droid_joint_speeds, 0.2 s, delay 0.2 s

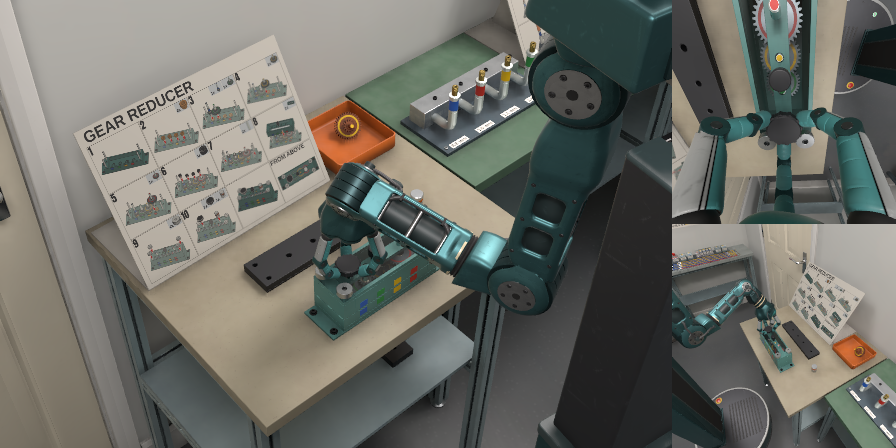R joints -31 -2 109 -33 -83 -126, 385 112 109, 1 0 -100, -90 43 -1, 34, tips 0 -25 151, 22 13 151, -22 13 151. Torso joints 824. Base. Camera -499 666 1243, 61 -36 -71, -52 -85 -1

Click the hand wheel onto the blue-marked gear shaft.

[0.00, -0.02, 0.10, 0.00, -0.06, -0.04, 0.87, 0.000, 0.000, 0.000, 0.000, 0.000, 0.000, 0.000, 0.000, 0.000, 0.001, 0.000, 0.000, 0.00]
